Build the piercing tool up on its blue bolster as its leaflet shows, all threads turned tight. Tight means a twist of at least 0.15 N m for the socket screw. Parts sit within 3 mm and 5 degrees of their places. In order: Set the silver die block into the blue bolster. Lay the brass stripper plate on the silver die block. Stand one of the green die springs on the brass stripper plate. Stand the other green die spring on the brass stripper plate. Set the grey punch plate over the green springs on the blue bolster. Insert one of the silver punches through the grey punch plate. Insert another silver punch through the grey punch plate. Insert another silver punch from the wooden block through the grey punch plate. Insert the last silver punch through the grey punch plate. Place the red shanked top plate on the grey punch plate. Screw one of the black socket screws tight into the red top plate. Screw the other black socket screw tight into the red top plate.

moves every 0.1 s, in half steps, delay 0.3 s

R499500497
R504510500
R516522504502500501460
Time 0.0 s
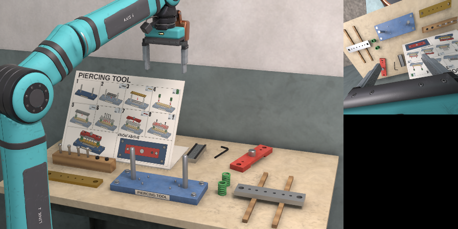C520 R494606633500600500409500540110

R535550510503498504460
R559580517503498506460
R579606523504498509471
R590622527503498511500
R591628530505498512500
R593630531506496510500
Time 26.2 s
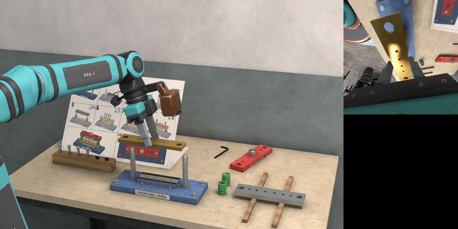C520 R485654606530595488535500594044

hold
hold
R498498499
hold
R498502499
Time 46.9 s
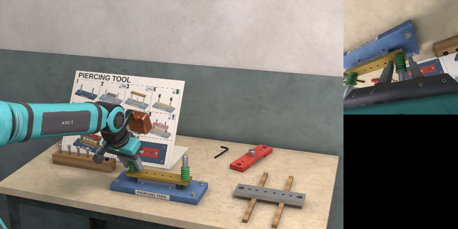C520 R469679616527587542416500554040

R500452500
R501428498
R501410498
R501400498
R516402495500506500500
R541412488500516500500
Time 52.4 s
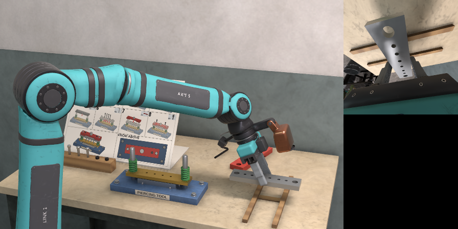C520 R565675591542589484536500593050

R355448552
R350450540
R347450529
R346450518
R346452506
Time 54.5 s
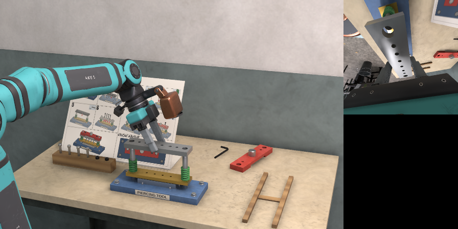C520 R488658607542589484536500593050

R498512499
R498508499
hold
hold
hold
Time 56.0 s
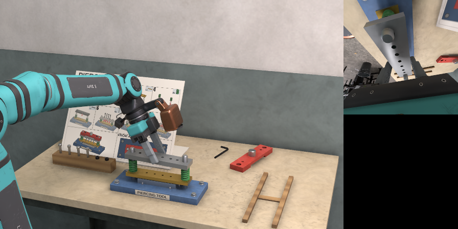C520 R488668607542589484535500594050

R498506499
R498500499
R498496499
R498496499499500497500
R498496499497500494500
R498496499496500491500
R498496499497500489500
R498500499
R498506499501500498500
R498510499
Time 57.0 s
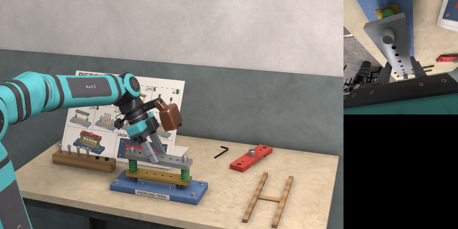C520 R489668607545588483535500594050

R498514499
hold
hold
hold
R500504500501500503512
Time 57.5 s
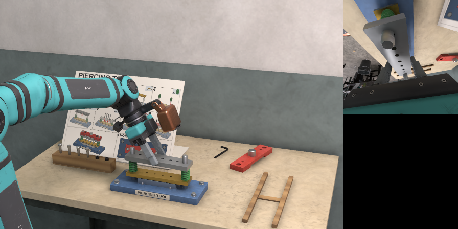C520 R489669607547587483535500594050

hold
hold
R499504497500500500500
R499500497
R498486499
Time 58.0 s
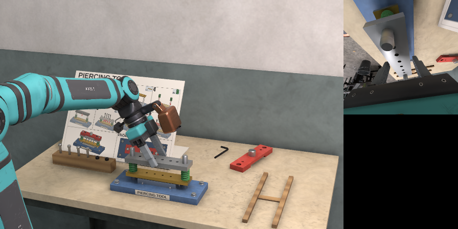C520 R489670607546587483535500594062

R497468501
R489448503500494500500
R476436507500484500462
R445442517500462500500
R412456531500440500500
R380476543500420500500
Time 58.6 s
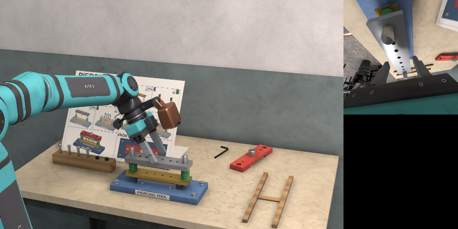C520 R488666608546587483535500594062

R362494554500408500500
R356504566502398501500
R355510580501394503500
R363512595501394503500
R369516608501394503500
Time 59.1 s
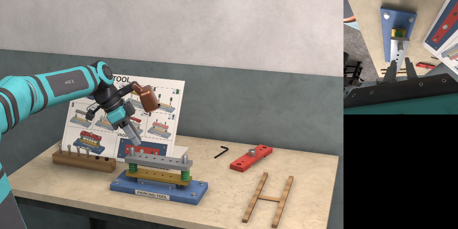C520 R470657615550587503492501600024

R380522617501398503500
R392530616501404503500
R412550600501420503500
R432566577503438502500
R458574547503462502500
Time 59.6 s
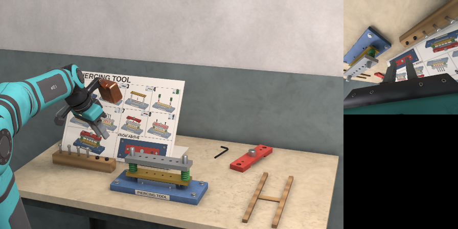C520 R442659635534587535426501567024

R477572524503480502500
R490558510
R496544503
R498526499
hold
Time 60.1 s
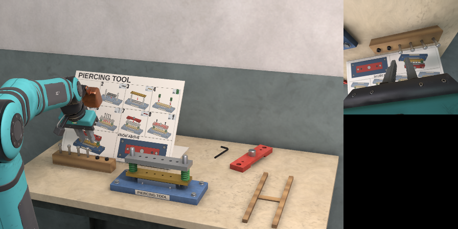C520 R429671650516587546405501531024

hold
R500502500
hold
hold
R500502500500500500476
hold
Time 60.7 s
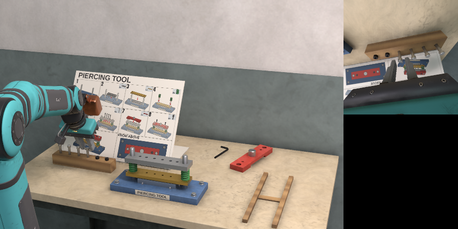C520 R428677650515587547405500530024

hold
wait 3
R499492497
R499474497
R501448498
R501422498
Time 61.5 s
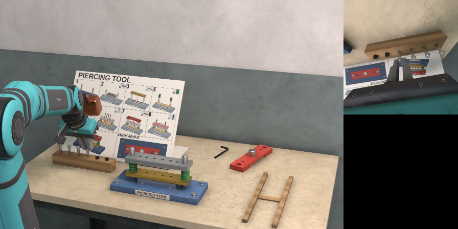C520 R428677650515587547405500530011

R520406493
R551400482
R590410470
R621428460500502500500
R639448451498504499500
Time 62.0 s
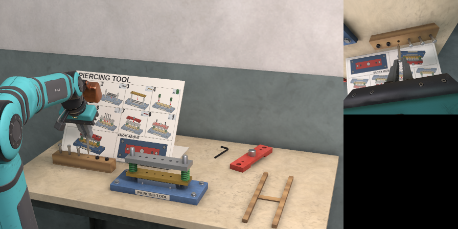C520 R430663650515587547405500530011

R648460443
R650466432499504497500
R647468421501504498500
R637470409
R627470399499504497500
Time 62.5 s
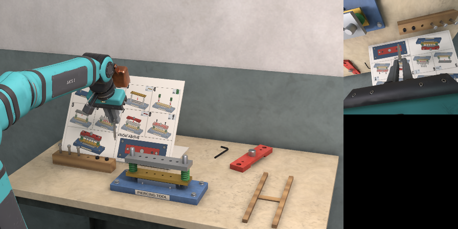C520 R456649641515587546405499531011

R617476391499504497500
R611486386498506499500
R600504391
R581528408498504499500
R556546435
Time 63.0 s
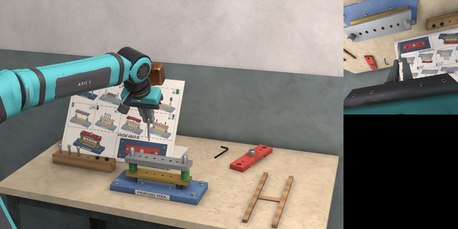C520 R481643623516587547406499533011

R532550463
R514542483
hold
hold
hold
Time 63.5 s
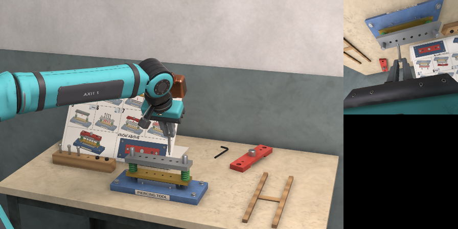C520 R497648606517587546406500535011

hold
R500510500
R500520500
R500530500
R498538499
R498552499
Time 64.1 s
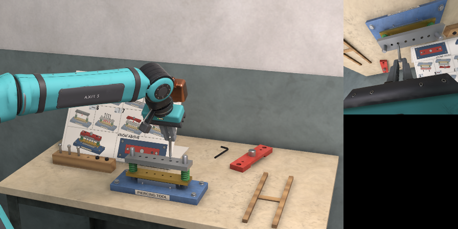C520 R497650605517587546406500535010

R498560499
R501558498
R501548498
R501534498
R498524499
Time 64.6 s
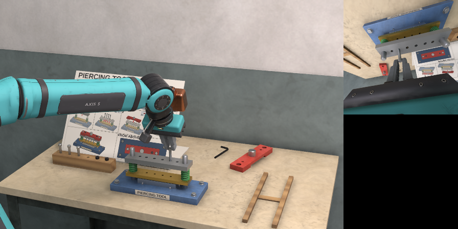C520 R497659606517587546406500535010

R498514499
hold
hold
hold
R501504498500500500510
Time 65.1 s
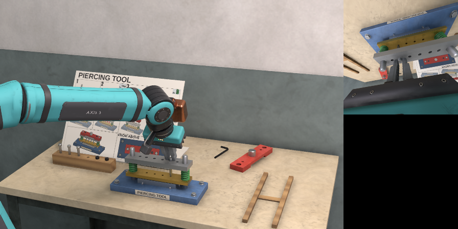C520 R497666606517587546406500535010

R501504498500500500505
hold
hold
R498494499
R498480499
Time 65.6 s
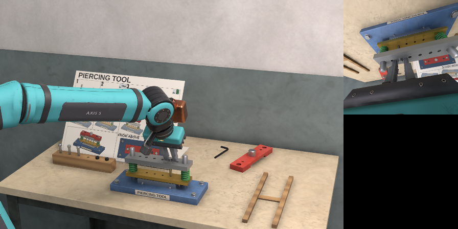C520 R498666605517587546406500535016

R490460506
R473444515
R445444533500498500509
R412456552500496500500
R390478567500494500500
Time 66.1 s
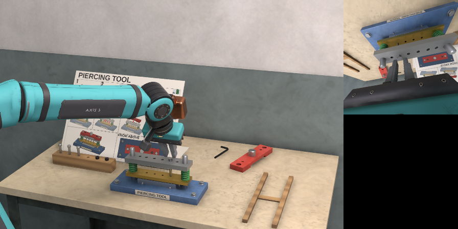C520 R497662606517587546406500535015

R377494573500494500500
R374508574500494500500
R373514576502494501500
R373516576502492501500
R373516576
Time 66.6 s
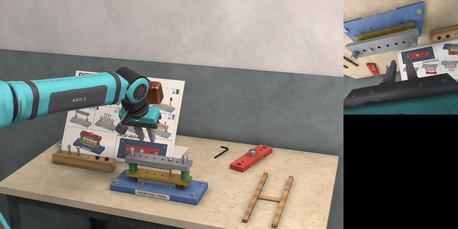C520 R477656618517587546406501533024

R372516578502492501500
R370518579
R370520579501492503500
R370526579501492503500
R373534576
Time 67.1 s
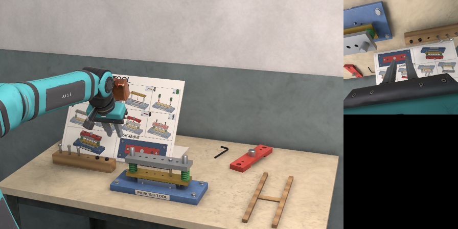C520 R451658634515587546404501529024

R387550568502494501500
R411564553
R443568532
R470564518
R487552507
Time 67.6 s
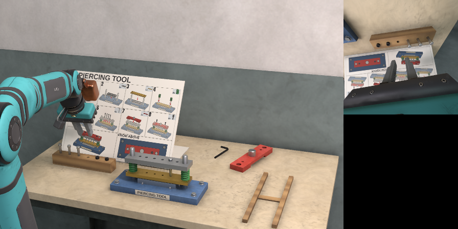C520 R426665650513587547403501525024

R495540502499498502500
hold
hold
hold
hold
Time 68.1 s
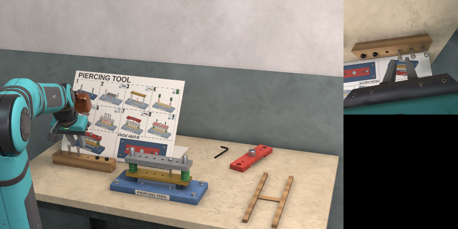C520 R420675653512587547403500524024

R499502497
hold
hold
R499502497500500500476
hold
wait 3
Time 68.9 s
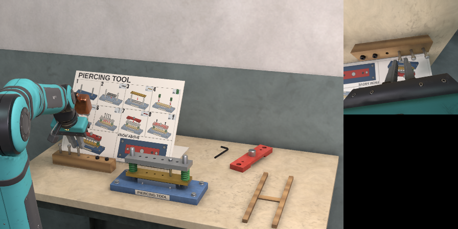C520 R420677653511587547403500523011

hold
R500498500
R500486500
R500468500
R499442497
R504422497
R523408492
R550408484500502500500
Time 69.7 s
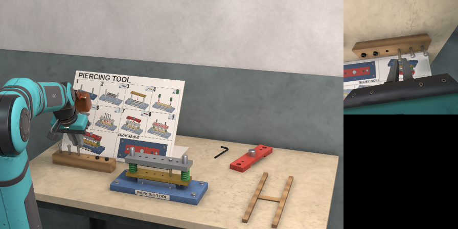C520 R420673653511587547403500523011

R584418471500504500500
R613434462500506500500
R631450454501506498500
R640462450501508498500
R640470441501508498500
